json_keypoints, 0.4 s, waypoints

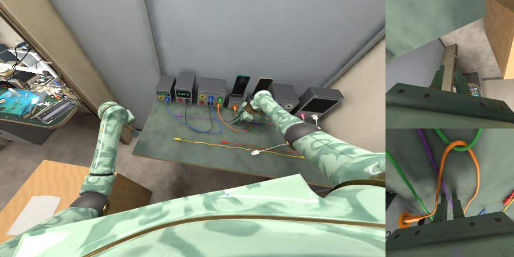R 526 -358 15, 14 39 -91, -95 32 -1, 13. L 530 255 125, 44 24 -87, -51 86 -1, 26. Base. Head -11 57. Camera 105 -12 654, 54 -10 -83, -19 -98 0
{"right": {"points": [509.1, -404.4, 124.5, 541.3, -363.4, 15.2, 509.8, -352.6, 15.0]}, "left": {"points": [477.3, 225.2, 229.3, 518.1, 274.2, 125.1, 541.4, 234.8, 125.8]}, "base": [0.0, 0.0, 0.000], "head": [-0.190, 0.988]}

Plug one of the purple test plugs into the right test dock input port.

{"right": {"points": [509.4, -405.3, 119.2, 536.2, -362.5, 9.9, 516.9, -355.9, 9.6]}, "left": {"points": [478.8, 224.4, 228.8, 519.1, 273.3, 124.4, 542.2, 233.8, 124.8]}, "base": [0.1, 0.0, 0.000]}
